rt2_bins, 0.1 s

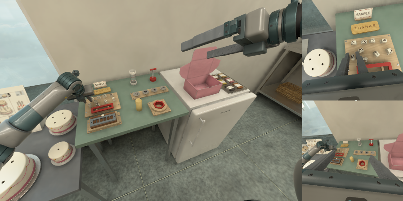R 496 -239 432, 73 47 -50, 32 -88 -35, 128. L 765 275 61, 51 10 -85, 19 -98 0, 24. Base. Camera 138 -16 575, 73 -13 -67, -18 -98 0

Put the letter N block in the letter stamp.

0 128 128 128 128 128 128 0 128 128 128 127 128 129 208 128 128 128
